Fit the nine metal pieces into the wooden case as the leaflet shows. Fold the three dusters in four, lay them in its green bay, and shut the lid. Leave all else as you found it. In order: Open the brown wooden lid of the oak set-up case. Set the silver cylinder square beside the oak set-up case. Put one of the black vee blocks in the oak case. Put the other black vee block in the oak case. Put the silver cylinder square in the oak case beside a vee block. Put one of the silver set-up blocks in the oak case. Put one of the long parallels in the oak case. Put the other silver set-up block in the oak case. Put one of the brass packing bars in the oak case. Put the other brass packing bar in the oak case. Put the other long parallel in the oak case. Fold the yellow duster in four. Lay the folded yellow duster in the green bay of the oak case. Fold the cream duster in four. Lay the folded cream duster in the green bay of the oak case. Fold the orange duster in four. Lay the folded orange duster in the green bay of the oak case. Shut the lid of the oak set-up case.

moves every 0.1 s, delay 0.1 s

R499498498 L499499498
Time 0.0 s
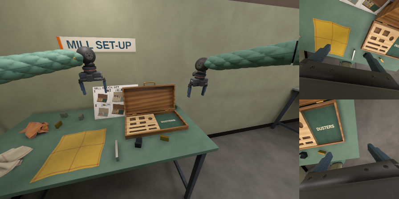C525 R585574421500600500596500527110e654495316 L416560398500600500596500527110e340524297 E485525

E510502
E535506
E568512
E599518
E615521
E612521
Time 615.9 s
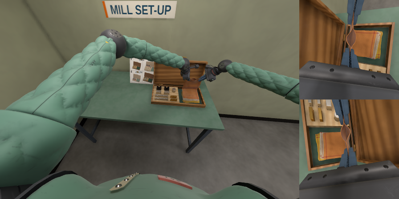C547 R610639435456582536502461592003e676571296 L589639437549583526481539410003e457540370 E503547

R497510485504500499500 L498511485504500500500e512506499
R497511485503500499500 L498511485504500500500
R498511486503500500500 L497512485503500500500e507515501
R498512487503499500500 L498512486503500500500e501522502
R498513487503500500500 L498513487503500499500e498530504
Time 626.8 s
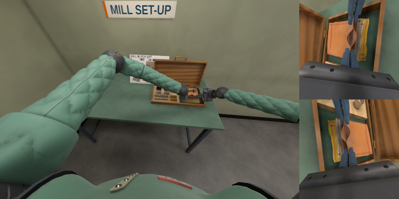C547 R609667413459573555500440580003e684577278 L587667415551573545483560422003e451561371 E503547

hold
R498498499501500500510 L498498498500500500510
R498498499
R498498499500500500500
L499499499
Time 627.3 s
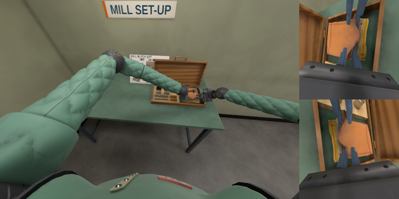C547 R609667413459573555500439580020e684578278 L587667415551573545483560422020e451561371 E503547

R498498498500500500506 L499499499500500500506
R499498498
hold
hold
hold
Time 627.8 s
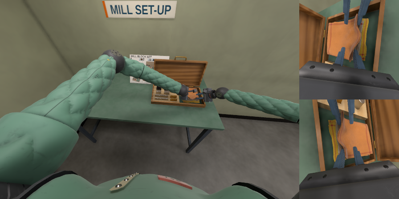C547 R609667413459573555500440580026e684578278 L587667415551573545483560422025e451561371 E503547

hold
R499497498 L497497498501500500500e508498499
R500495496 L496495496e506496499
R501492493 L495492494e505498500
R502490491 L494491493
R503490490 L492490491
R505486490 L491487492
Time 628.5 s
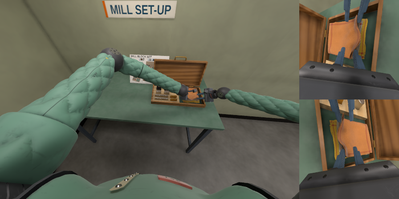C547 R610665411459573555500440580026e685576275 L586665413551573545483560422025e449559372 E503547

R505487489 L491488490
R504486488 L491487490
R505486488 L490486489
R505487489 L491487490
R504489490e501495498 L492489491
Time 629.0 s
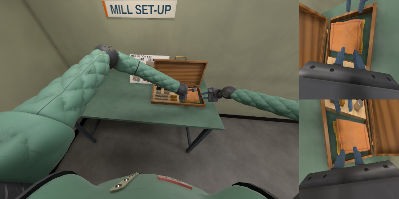C547 R613659406459573555500440580026e688573269 L581659409551573545483560422025e443555372 E503547

R503491493 L494492493
R500494496 L496495496
hold
hold
hold
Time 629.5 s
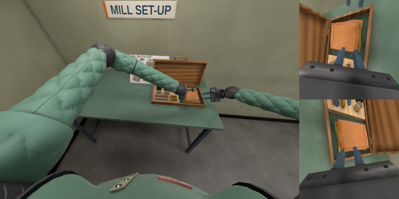C547 R615656403459573555500440580026e689571266 L579656407551573545483560422025e441553372 E503547

R498494500499501500500 L494495497
R497488502499502499500 L488491494
R495481505499502498500 L481485492501500501500
R494476507498502497503 L476482489501500502503e488484500
R494471510498503496500e496497516 L470477487501499502500e482479500
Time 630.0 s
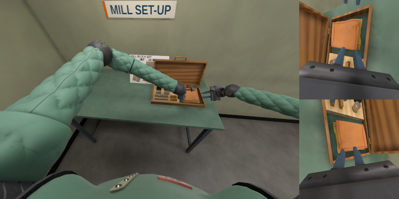C547 R614653405461574555501441581026e688570267 L575654405551573545482560422025e436551372 E503547

R493467512498503496504 L464474486502499502505e477478498
R492467512497504496500 L460478485e471480496
R492463514497504496500 L460476487502500502506
R490468515497504496500 L456484486502499502500
R489467517498503496500 L455485488502499503506
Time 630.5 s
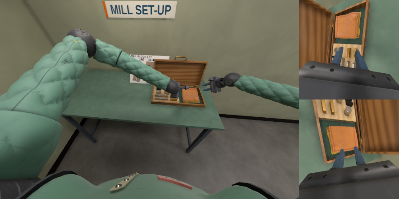C547 R611637411469579553502445583030e688566273 L558642399548573548481562424036e421539371 E503547

R487470519497503496500e488494533 L453491489502499503500e468488493
R485472519497504496500 L453494491502499503506e469489492
R484473521498504496500 L453496491502499503500e467493491
R483476521498503496500 L453495491502499503506e466494489
R483476522498503496500 L454495490503499503500e468493489
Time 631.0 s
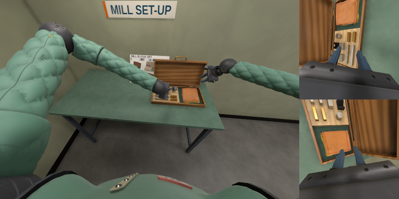C547 R605623421478583551504448586030e683563285 L535638394544574552480564426048e401534366 E503547

R483475522497503496500 L453495490503499503506e465493487
R483475522497504497500 L453494491e465493485
R483477521498504497500 L453496491502499502506e466494484
R482475522498503496500 L452495491503499503500e463498482
R483475522498503496500 L452497490503499503507e454514478
